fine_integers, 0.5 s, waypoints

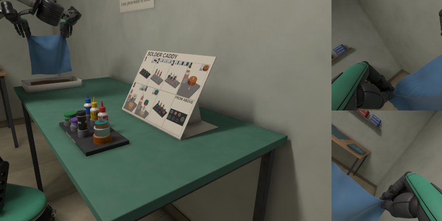R 582 -178 326, 25 40 -88, 56 69 47, 0, tips 14 46 124, 22 52 126, 2 48 126, -13 47 122, -28 49 109. L 442 -43 329, 45 13 -88, -74 -49 -46, 0, tips 14 -44 124, 23 -51 126, 6 -49 126, -13 -47 122, -27 -49 109. Base. Camera -794 -1180 334, 93 22 -30, 24 -97 0
58236,-17785,32561,9649,27798,7177,0,1409,4610,12402,2235,5170,12611,188,4830,12563,-1270,4725,12205,-2788,4924,10935,44224,-4260,32911,-23957,13451,-4823,0,1450,-4419,12384,2267,-5098,12591,578,-4879,12611,-1268,-4682,12189,-2703,-4879,10872,0,0,0

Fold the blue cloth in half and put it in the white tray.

58193,-17713,32507,9735,27766,7282,7,1938,7914,10580,1830,2896,11533,465,3816,12016,-1269,4813,12205,-2777,4951,10934,44261,-4247,32962,-23965,13441,-4812,60,1958,-7793,10499,1812,-2954,11569,489,-3705,11969,-1267,-4721,12150,-2706,-4925,10919,3,1,11
